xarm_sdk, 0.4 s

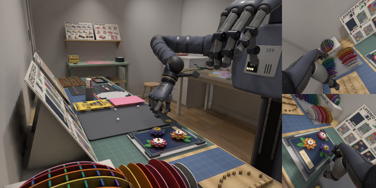R 475 -143 57, 0 0 -100, 93 38 0, 17, tips 17 25 107, 17 70 108, 7 43 74, -10 41 66, -21 39 59. L 563 206 314, 0 0 -100, -100 0 0, 96, tips 15 12 123, 21 -106 124, 4 -106 125, -13 -107 122, -28 -104 102. Base. Camera 896 445 345, -46 -85 -26, -88 48 2
right.set_servo_cartesian([475.4, -142.6, 56.9, -179.9, 0.0, 112.2])
right.set_gripper_position(148)
right.move_thumb(16.6, 24.7, 106.6)
right.move_index(16.8, 69.7, 108.2)
right.move_middle(6.6, 43.3, 74.2)
right.move_ring(-10.1, 40.7, 65.6)
right.move_little(-21.3, 39.4, 59.5)
left.set_servo_cartesian([563.0, 205.9, 314.4, 180.0, 0.0, -90.0])
left.set_gripper_position(850)
left.move_thumb(15.0, 12.0, 123.1)
left.move_index(21.1, -105.7, 124.2)
left.move_middle(4.0, -106.2, 125.3)
left.move_ring(-12.6, -106.9, 121.5)
left.move_little(-28.2, -104.4, 102.2)
base.move(0.0, 0.0, 0.0)

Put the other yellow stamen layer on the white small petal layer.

right.set_servo_cartesian([434.4, -173.6, 55.2, -179.6, -0.2, 129.2])
right.set_gripper_position(153)
right.move_thumb(16.6, 24.7, 106.7)
right.move_index(16.7, 69.7, 108.1)
right.move_middle(6.6, 43.3, 74.3)
right.move_ring(-10.1, 40.7, 65.7)
right.move_little(-21.6, 39.1, 59.5)
left.set_servo_cartesian([563.2, 206.0, 314.9, 180.0, 0.0, -90.0])
